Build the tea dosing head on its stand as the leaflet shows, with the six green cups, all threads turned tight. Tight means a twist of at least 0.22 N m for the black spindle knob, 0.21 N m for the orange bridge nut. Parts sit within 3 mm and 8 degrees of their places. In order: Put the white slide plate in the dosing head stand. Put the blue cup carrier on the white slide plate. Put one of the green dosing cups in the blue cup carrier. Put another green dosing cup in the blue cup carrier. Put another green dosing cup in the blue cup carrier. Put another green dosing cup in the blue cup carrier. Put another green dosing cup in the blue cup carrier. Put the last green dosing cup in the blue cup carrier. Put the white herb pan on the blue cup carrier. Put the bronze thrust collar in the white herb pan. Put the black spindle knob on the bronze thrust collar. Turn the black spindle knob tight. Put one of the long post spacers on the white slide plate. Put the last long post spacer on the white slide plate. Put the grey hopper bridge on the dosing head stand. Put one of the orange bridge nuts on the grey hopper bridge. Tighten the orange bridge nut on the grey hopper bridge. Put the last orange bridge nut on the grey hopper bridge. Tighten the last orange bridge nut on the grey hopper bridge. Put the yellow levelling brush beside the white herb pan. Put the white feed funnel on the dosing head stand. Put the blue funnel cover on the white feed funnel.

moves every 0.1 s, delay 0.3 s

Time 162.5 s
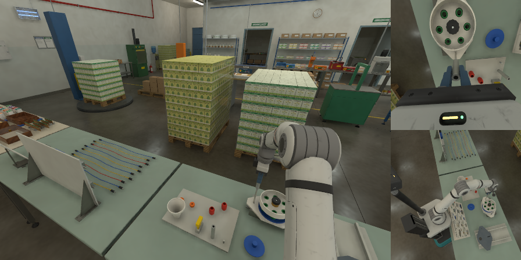C529 R581658402500600500457500410017e562553324

R500538500
R500538500
R500534499
R500527499
R500518500
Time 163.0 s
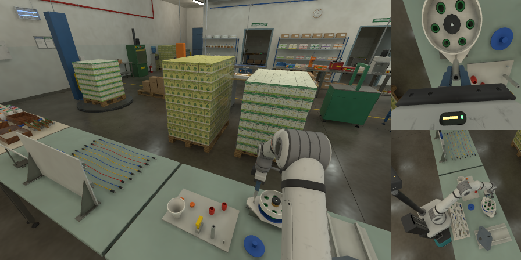C529 R581674402500600500457500410017e564561331

R500510500
R500504500
hold
hold
R500501500500500500510
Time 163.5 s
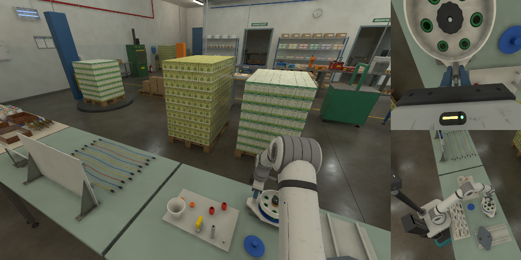C529 R581685402500600500457500410017e565566334

R500501499500500500508
hold
hold
hold
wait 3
R500492500
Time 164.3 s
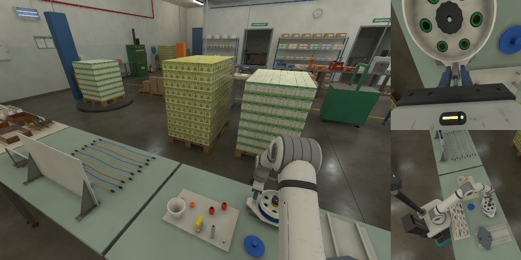C529 R581685402500600500457500410025e565566334

R500482500
R499468499
R498457499
R496449498
R493446495
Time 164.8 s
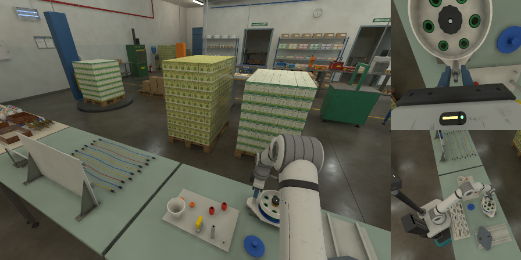C529 R581678401500600500457500410025e564562331

R488447491
R481453487500500500505
R470473480
R461495474
R459514472499500500500
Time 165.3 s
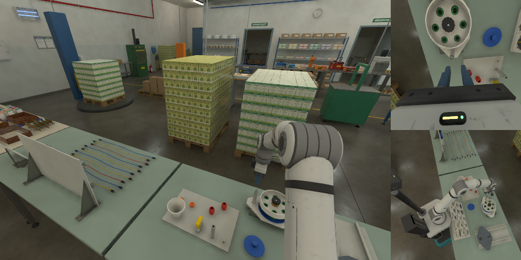C529 R576651398500600501457501410027e558547319

R460525473
R461530474
R460530474
R460530473
R461530473
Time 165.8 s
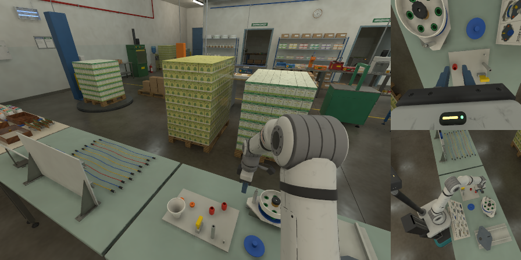C529 R555658383500600500457500410030e549541312

R461530474
R461530474
R463528475
R467525477
R475518483
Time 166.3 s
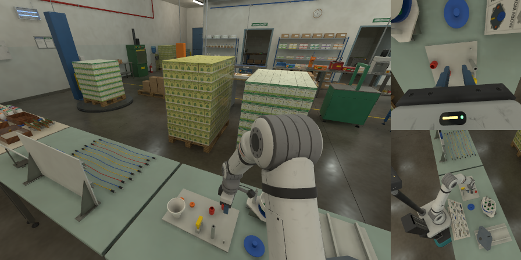C529 R533674369501600500457500410030e539542313

R484511490
R493505495
hold
hold
hold
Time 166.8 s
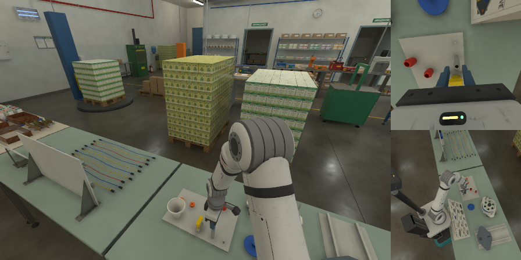C529 R522683361500600500457500410030e532544315

hold
R500500500
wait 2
R500507500
R500515500
R500522500
R500525500
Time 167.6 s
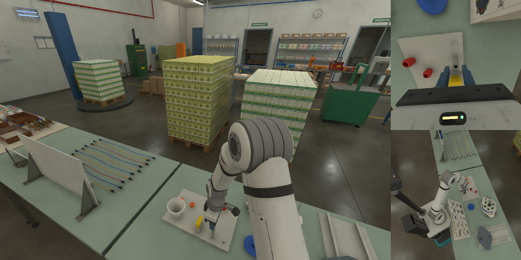C529 R522684361500600500457500410030e531545317

R500520500
R500513500
hold
R500501500
hold
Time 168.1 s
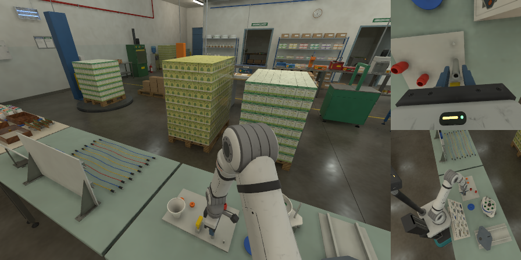C529 R522695361500600500457500410030e530552324

R500500500500500500470
hold
hold
hold
hold
hold
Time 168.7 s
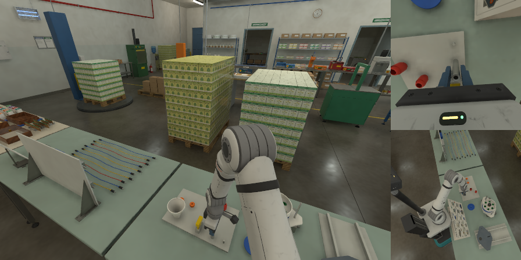C529 R522695361500600500457500410018e530552324

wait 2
R500492500
R501484500
R504476500
R511471501
R527472504
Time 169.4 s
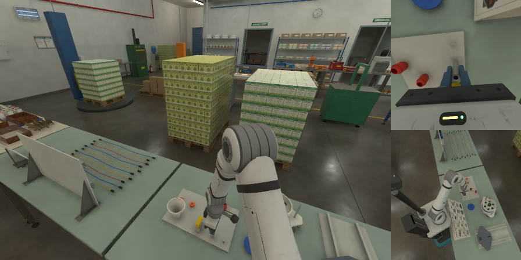C529 R522693361500600500457500410017e530551323

R542476507
R550480509
R552482509
R552482509
R552482509
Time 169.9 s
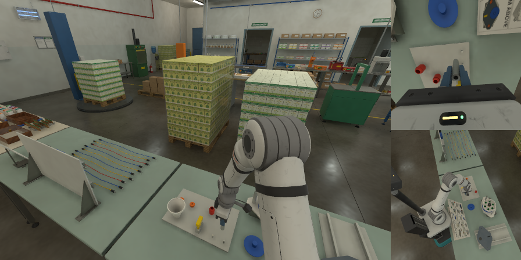C529 R535680363500600500457500410017e538543315

R552482509
R552482509
R552482509
R552482509
R552482510
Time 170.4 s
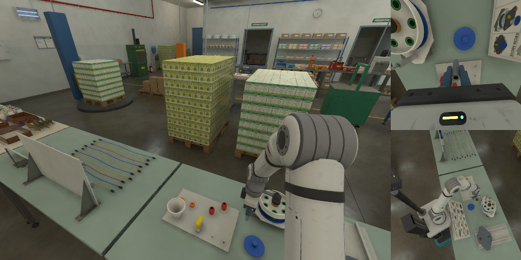C529 R564670368500600500457500410017e553540311

R552482510
R552482509
R552482509
R552482509
R551482509
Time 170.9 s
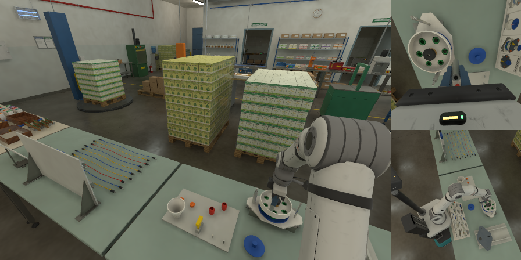C529 R595659374500600500457499410017e567542309

R549484509
R544487508
R532495505
R518502503
R507503502
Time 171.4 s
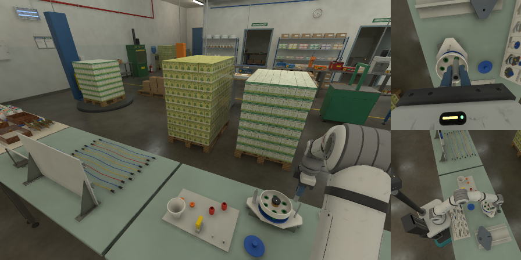C529 R621650379500600500457499410017e579547310

R502502500
hold
hold
hold
hold
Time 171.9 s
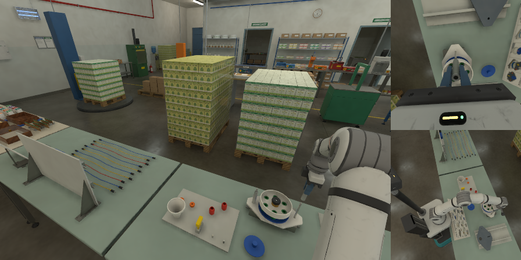C529 R626651380500600500457500410017e582549312

hold
R500506500
R500513500
R500515500
R500514500
R499514500
R499516500
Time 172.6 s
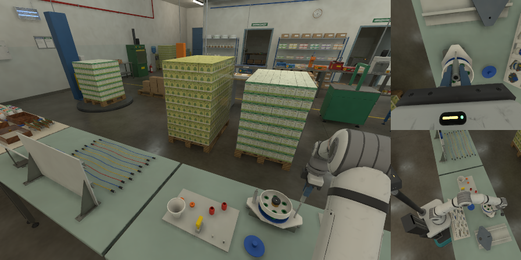C529 R626655380500600500457500410017e582550312

R500525500
R500534500
R500539500
R500538499
R500533499
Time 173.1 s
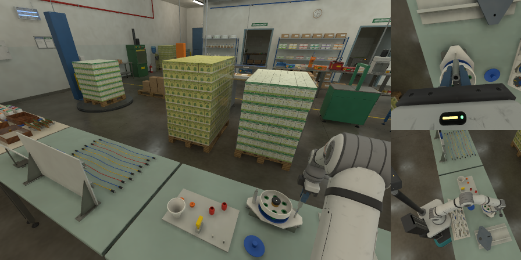C529 R626668380500600500457500410017e585556317

R500527500
R500518500
R500510500
R500503499
hold
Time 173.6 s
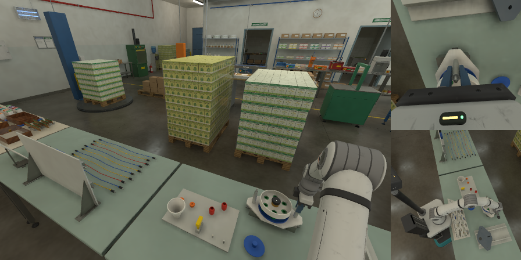C529 R626684380500600499457500410017e588563322

R500500500
hold
R500500500500500500510
R500500500500500500508
hold
hold
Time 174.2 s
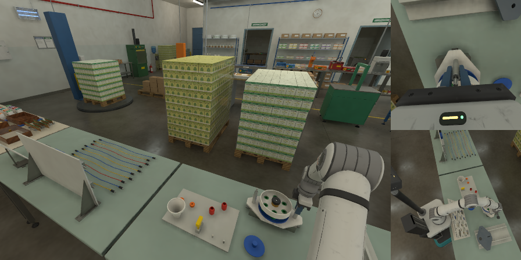C529 R626685380500600500457500410017e589565323

hold
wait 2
R500493499
R500484499
R500471499
R501460497
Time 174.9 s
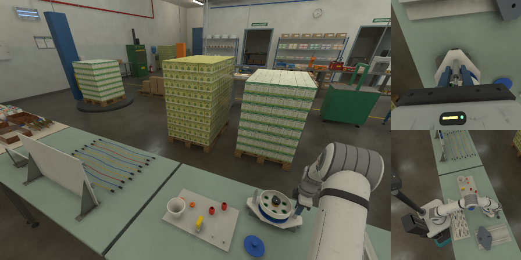C529 R626684380500600500457500410025e589564322

R502452494
R504450489500500500505
R507456478
R511469467
R514492460
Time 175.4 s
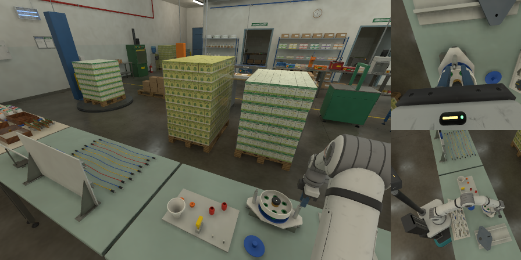C529 R627666378500600500457500410025e585556316

R515513457
R515526457
R514529457
R514529457
R514529458
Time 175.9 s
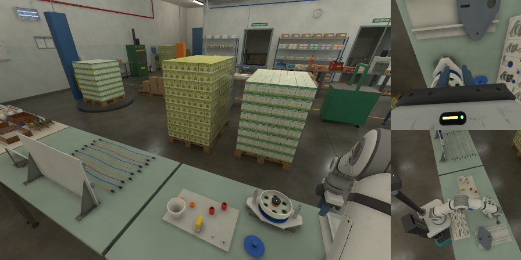C529 R634661357500600500457500410030e587545302

R514529458
R514530458
R515530458
R515529458
R514529457
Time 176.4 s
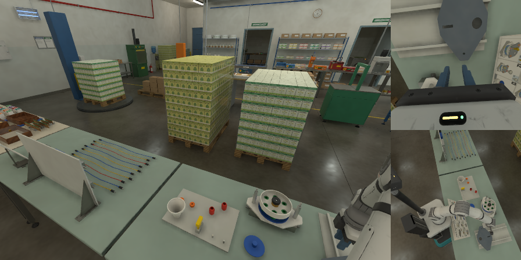C529 R641676336500600500457500410030e594547297

R514529458
R513528460
R512524465
R508517474
R505511484
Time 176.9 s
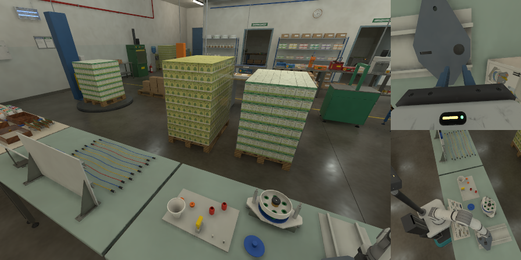C529 R650693311500600500457500410030e609555289

R502505493
R501502498
hold
hold
hold
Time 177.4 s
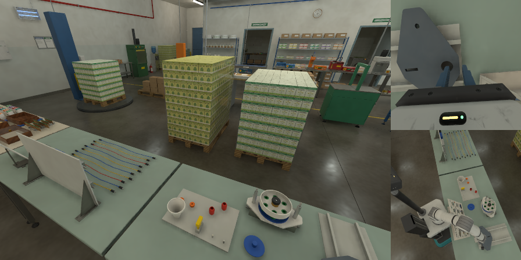C529 R653699304500600500457500410030e614558286

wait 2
R500504500
R501509500
R501512500
R500511500
R500510500
R500508500
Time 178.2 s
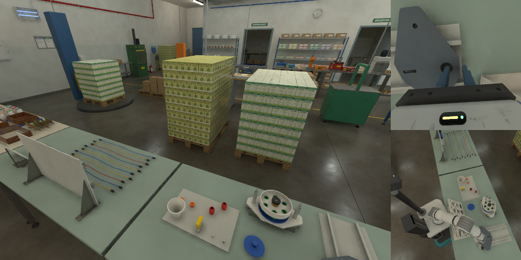C529 R653702304500600500457500410030e616561287

hold
R500501500
R500500500500500500470
hold
hold
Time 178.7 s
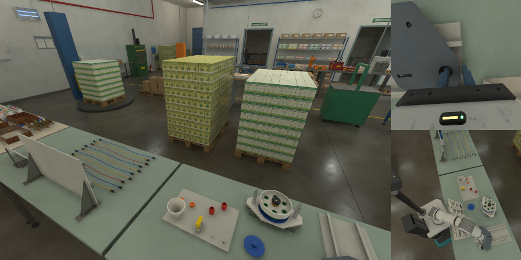C529 R653706304500600500457500410030e618563288

hold
hold
hold
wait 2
R500493500
R500484500
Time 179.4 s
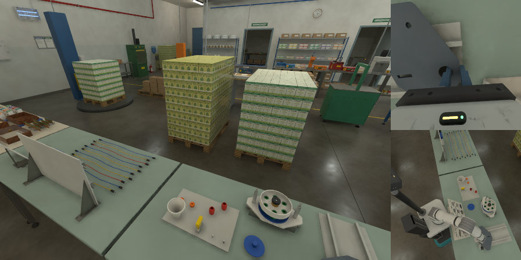C529 R653706304500600500457500410020e618563288

R500470501
R498457503
R495450506
R491449510
R487452518
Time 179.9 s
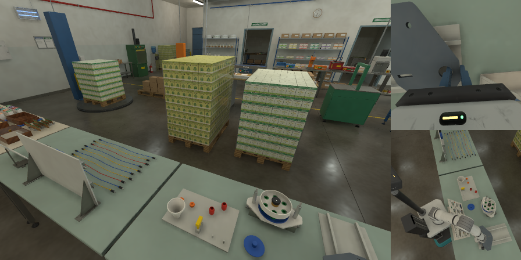C529 R652694304500600499457499410020e611555285

R481457525
R475468532
R471478537
R469488540
R468494542
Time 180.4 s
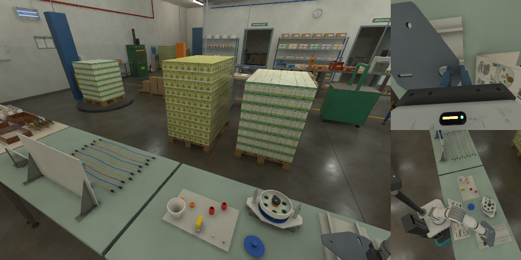C529 R644671315500600499457499410020e594541285

R467496542
R467495542
R467495542
R467496543
R467497543
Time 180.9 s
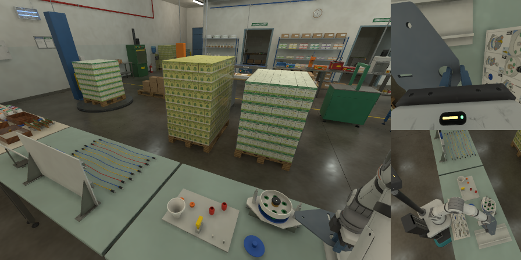C529 R626668336500600498457498410020e583539294

R467496542
R467495542
R468496542
R470498540
R473499535
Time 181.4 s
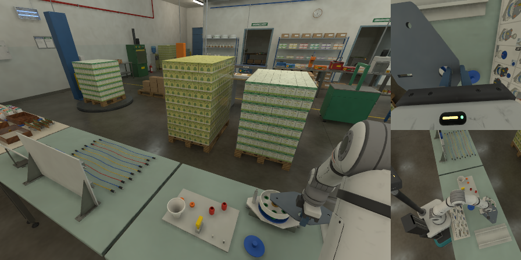C529 R610666357500600498457498410020e576541302

R481503524
R490506513
R497504505
hold
R500498499502500499500
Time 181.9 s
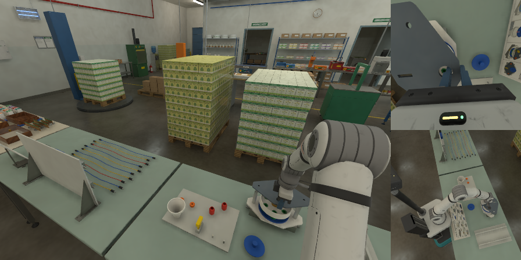C529 R596668374500600498457498410020e570546313

R500498499
hold
hold
hold
R500504500502500499500
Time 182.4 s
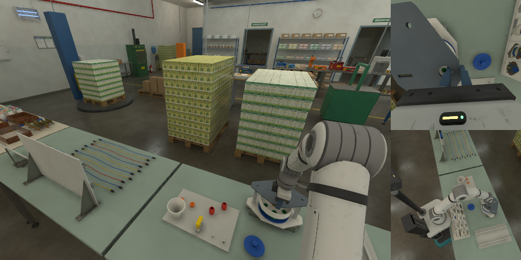C529 R596668375500600499457499410020e570546313

R500509500503501499500
R500510500
R500508500
R500510500
R500512500
R500511500
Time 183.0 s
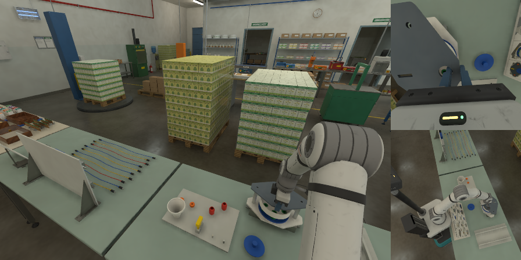C529 R596672375500600501456501410020e570547314

R500507500
R500502500
R500499500
hold
hold
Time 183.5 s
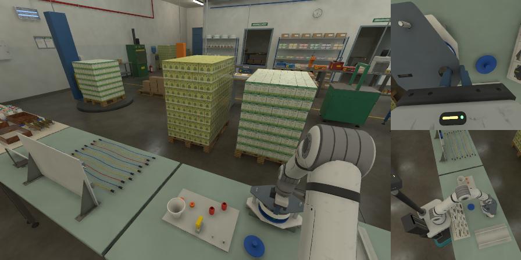C529 R596678375500600501456501410020e571550317

R500500500500500500510
R500500500500500500508
hold
hold
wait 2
R500494499
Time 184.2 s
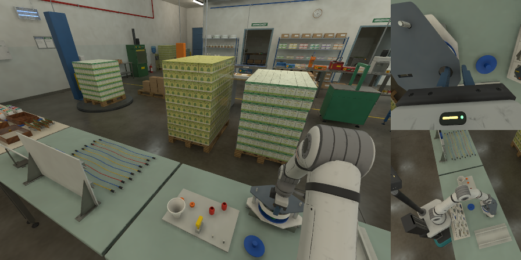C529 R596678375500600501456501410028e572550318

R498486500
R490476502
R481472505500499500512
R473480508500495500500
R467493510500491500500
R465503511499487500500
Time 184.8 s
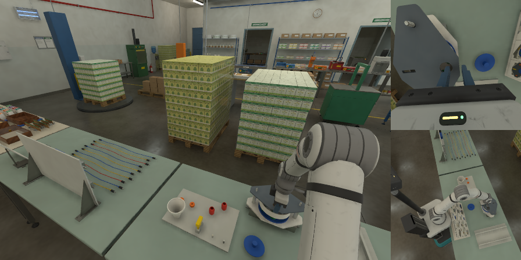C529 R593671376500600502456502410028e567545314

R463508511499484500500
R459513512500484501500
R455515513500485501500
R453516514500485500500
R453516514500485500500
